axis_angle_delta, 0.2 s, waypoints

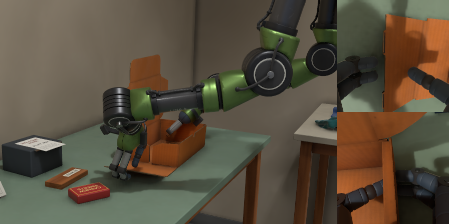R 545 -123 19, 66 1 -75, 1 -100 0, 4, tips 0 -11 127, 12 11 129, -12 11 129. L 497 251 18, 15 -21 -97, -4 -98 21, 41, tips 0 30 129, 12 -29 131, -12 -28 130. Base. Camera -48 1309 455, 37 -90 -22, -92 -39 3

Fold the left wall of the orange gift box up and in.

right position: 0.0 0.0 -0.8; rotation: -0.17 -0.98 -0.13 0.8; gripper: 0.0; thumb: 0.0 0.7 -0.4; index: 0.0 -0.6 -0.2; middle: 0.0 -0.5 -0.2
left position: 0.1 -1.1 -1.0; rotation: 0.94 -0.18 0.28 0.2; gripper: 4.1; thumb: 0.0 0.0 0.0; index: 0.0 0.0 0.0; middle: 0.0 -0.1 0.0
base: 0.0 0.0 0.0
